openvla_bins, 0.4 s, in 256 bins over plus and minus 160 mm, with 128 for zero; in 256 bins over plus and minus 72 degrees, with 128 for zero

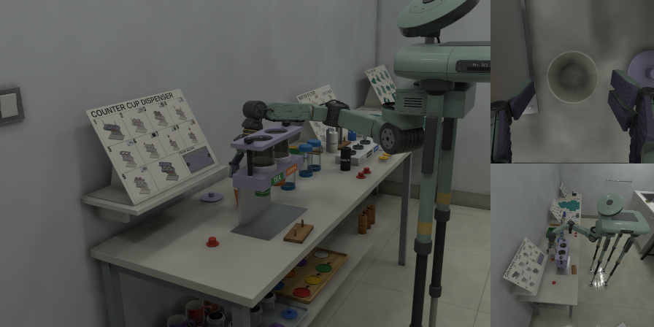R -1 50 1787, -15 99 4, -79 -14 59, 90. Base. Camera 682, -4 -95 -29

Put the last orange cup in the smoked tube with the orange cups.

124 152 129 128 128 128 192 128 128 128
